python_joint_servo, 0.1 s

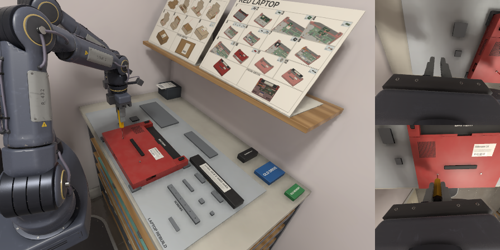R joints -73 46 -40 92 13 64 29, 368 88 149, 1 0 -100, 7 -100 0, 16. L joints -32 27 -57 105 5 52 -22, 420 323 103, 0 0 -100, 0 -100 0, 15. Torso joints 458. Base. Camera 134 -632 620, 53 64 -55, 81 -58 10
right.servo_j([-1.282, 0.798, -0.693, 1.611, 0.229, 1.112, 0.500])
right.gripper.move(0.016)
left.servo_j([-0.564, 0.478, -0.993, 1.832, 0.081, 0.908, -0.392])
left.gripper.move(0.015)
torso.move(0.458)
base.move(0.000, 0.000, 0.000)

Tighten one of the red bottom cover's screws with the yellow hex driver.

right.servo_j([-1.360, 0.856, -0.830, 1.610, 0.347, 1.140, 0.941])
right.gripper.move(0.000)
left.servo_j([-0.565, 0.477, -0.994, 1.832, 0.080, 0.910, -0.391])
